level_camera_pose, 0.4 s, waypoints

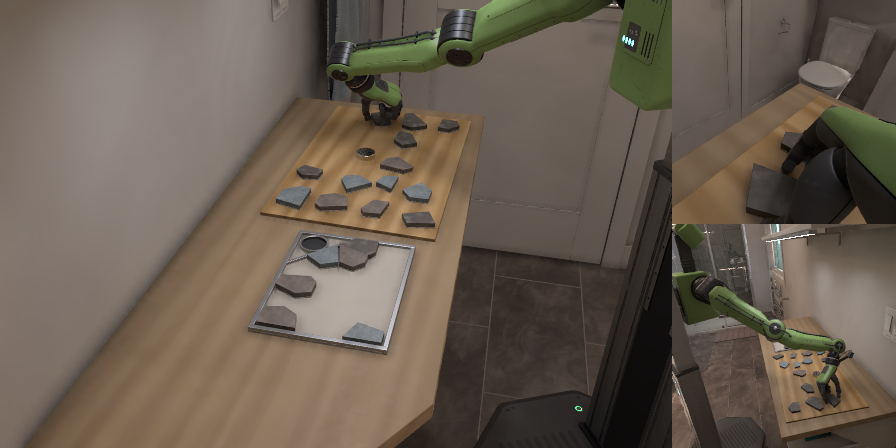R 116 709 1642, -3 91 40, 100 0 8, 32, tips 15 14 124, 15 80 126, 6 44 74, -10 40 66. Base. Camera 732, 0 53 85, 100 -1 0
R529677661497591540600500508032t500500500i500500500m500500500r500500500 B500500500

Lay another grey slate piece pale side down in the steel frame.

R529677660497591540600500508021t500507500i500490500
